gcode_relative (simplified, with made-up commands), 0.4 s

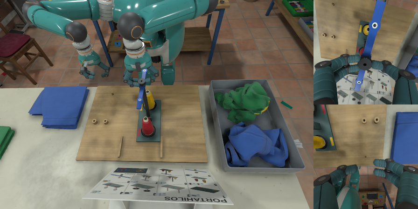R 407 -238 1041, 1 0 -100, 2 -100 0, 32, tips 0 -26 130, 12 24 131, -12 24 131. L 526 -2 1128, 0 0 -100, -16 99 0, 21, tips 0 19 128, 12 -18 130, -12 -18 130. Base. Camera 960 103 1622, -56 -8 -83, -4 100 -6

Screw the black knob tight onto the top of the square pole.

T2 G91 G1 X0.2 Y0.2 Z-0.3 A0.1 B0.0 C-45.2 S5.9
T2 M100 (thumb) 0.0 3.2 2.2
T2 M100 (index) 0.0 -1.8 1.3
T2 M100 (middle) 0.0 -1.6 0.5
